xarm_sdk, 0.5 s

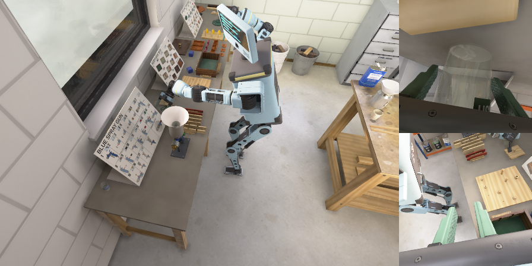R 262 -410 1165, 9 73 -67, 99 -11 1, 30. L 677 138 842, 40 69 -60, -87 50 0, 89. Base. Camera 156 1236 2079, 11 -60 -79, -98 -19 1
right.set_servo_cartesian([261.9, -409.8, 1165.1, 179.3, -47.6, 83.9])
right.set_gripper_position(231)
left.set_servo_cartesian([676.7, 138.0, 842.4, -179.7, 53.2, -119.9])
left.set_gripper_position(689)
base.move(0.0, 0.0, 0.0)

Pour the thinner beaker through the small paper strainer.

right.set_servo_cartesian([262.0, -409.7, 1165.3, 179.3, -47.6, 83.9])
left.set_servo_cartesian([675.5, 136.1, 843.1, -179.8, 53.4, -119.9])
left.set_gripper_position(848)
base.move(0.1, -0.1, 0.0)
